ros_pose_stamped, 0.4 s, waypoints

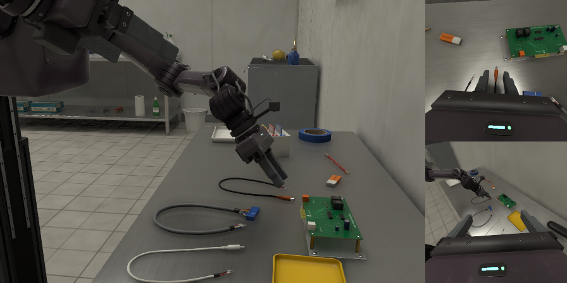R 446 -347 1174, 49 71 -50, 84 -54 4, 110. L 620 34 872, 61 -9 -79, -16 -99 0, 32. Camera 640 -813 1201, -20 94 -28, 98 20 0
right_pose: {position: {x: 0.4460, y: -0.3475, z: 1.1735}, orientation: {x: -0.756, y: -0.424, z: -0.446, w: 0.222}}
right_gripper: {position: 0.1100}
left_pose: {position: {x: 0.6203, y: 0.0338, z: 0.8722}, orientation: {x: 0.943, y: -0.074, z: 0.325, w: 0.024}}
left_gripper: {position: 0.0316}

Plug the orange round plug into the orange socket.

right_pose: {position: {x: 0.4459, y: -0.3473, z: 1.1736}, orientation: {x: -0.756, y: -0.425, z: -0.447, w: 0.221}}
left_pose: {position: {x: 0.6328, y: 0.0323, z: 0.8366}, orientation: {x: 0.943, y: -0.070, z: 0.324, w: 0.022}}
